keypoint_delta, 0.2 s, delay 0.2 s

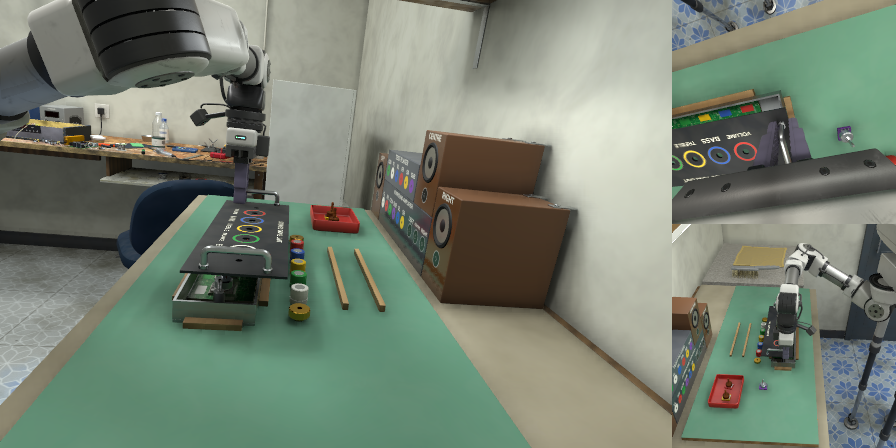R -156 179 741, 1 100 -7, -10 7 99, 15. Base. Camera 272, 3 27 96, 99 -12 0

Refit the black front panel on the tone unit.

R483502498499501513502499483 B500500500
